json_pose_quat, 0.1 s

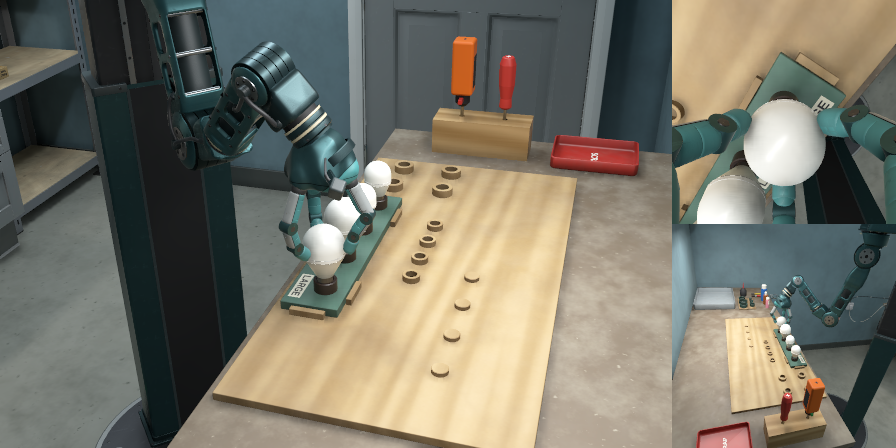R 428 92 105, 0 0 -100, -66 -75 0, 55, tips 0 -35 152, 31 18 152, -31 18 152. Base. Camera 1313 -286 642, -81 36 -47, 42 91 -3
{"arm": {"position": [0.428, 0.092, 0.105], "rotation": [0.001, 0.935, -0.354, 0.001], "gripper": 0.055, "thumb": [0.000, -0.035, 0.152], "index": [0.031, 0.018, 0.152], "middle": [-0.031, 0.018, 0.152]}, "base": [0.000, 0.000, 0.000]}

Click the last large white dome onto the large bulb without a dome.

{"arm": {"position": [0.429, 0.093, 0.112], "gripper": 0.040, "thumb": [0.000, -0.027, 0.150], "index": [0.021, 0.012, 0.149], "middle": [-0.021, 0.011, 0.149]}}
